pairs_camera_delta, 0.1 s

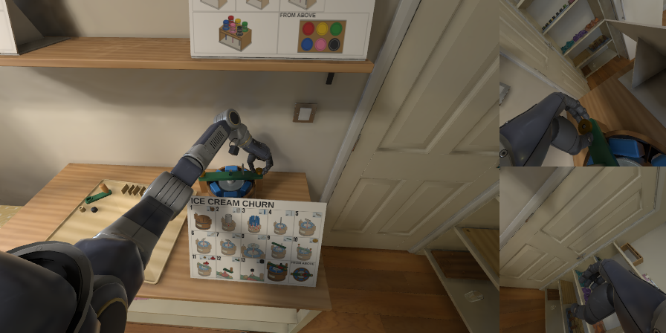R 472 150 304, 39 54 75, 52 -80 30, 41, tips 15 19 125, 21 75 126, 4 74 125, -12 74 122, -27 77 110. L 37 15 777, -1 72 70, -100 -2 0, 22, tips 16 -27 124, 24 -63 125, 6 -64 125, -10 -43 56, -22 -41 51. Base. Camera 1598, 0 -72 -69

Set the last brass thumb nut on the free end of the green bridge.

R: position x=+0 y=+0 z=+0 rotation rx=+0.0 ry=+0.0 rz=-0.1 grip=+1 thumb thumb_x=+0 thumb_y=-1 thumb_z=+0 index index_x=+0 index_y=+0 index_z=+0 middle middle_x=+0 middle_y=+0 middle_z=+0 ring ring_x=+0 ring_y=+0 ring_z=+0 little little_x=+0 little_y=+0 little_z=+0 | L: position x=+0 y=-2 z=-1 rotation rx=-0.3 ry=-4.6 rz=-4.7 grip=+2 thumb thumb_x=+0 thumb_y=+1 thumb_z=+0 index index_x=+0 index_y=-2 index_z=+0 middle middle_x=+0 middle_y=-2 middle_z=+0 ring ring_x=+0 ring_y=+0 ring_z=+0 little little_x=+0 little_y=+0 little_z=+0 | base forward=+0 left=+0 turn_left=+0.0
